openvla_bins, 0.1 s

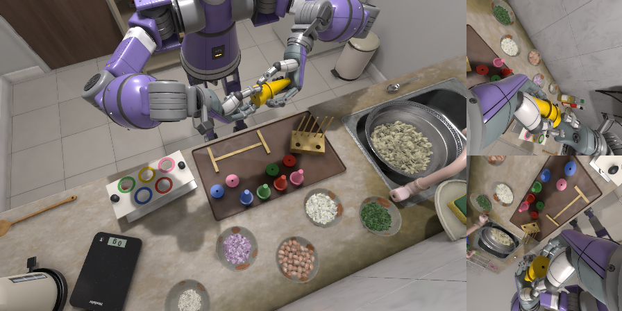R 51 -139 576, 87 -45 20, -4 35 94, 48, tips 17 13 124, 24 76 126, 6 76 126, -10 43 56. L 80 -155 581, -85 50 -17, -41 -83 -37, 32, tips 14 -23 124, 23 -69 125, 5 -70 125, -10 -43 56. Base. Camera 855, -2 -44 -90

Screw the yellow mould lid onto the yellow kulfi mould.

128 128 128 115 135 125 164 127 127 128 128 132 128 128 132 128 128 128 130 128 129 128 154 114 134 45 128 128 128 128 128 128 128 128 128 128 128 128 128 128 128
